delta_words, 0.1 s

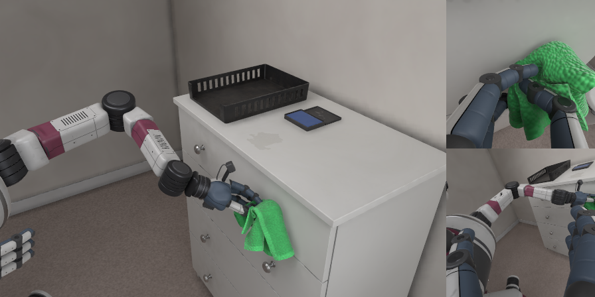R -394 417 460, 23 7 97, 93 27 -24, 126, tips 0 -75 145, 23 74 147, 0 74 147, -23 74 147. L 70 667 817, 88 47 8, 10 0 -100, 7, tips 0 6 143, 23 12 140, 0 -18 145, -23 -5 147. Camera 726, -1 51 86, 100 2 0

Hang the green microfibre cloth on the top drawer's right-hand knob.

R right 0 L right 1 close 7t500482489i500500500m500511497r500513494
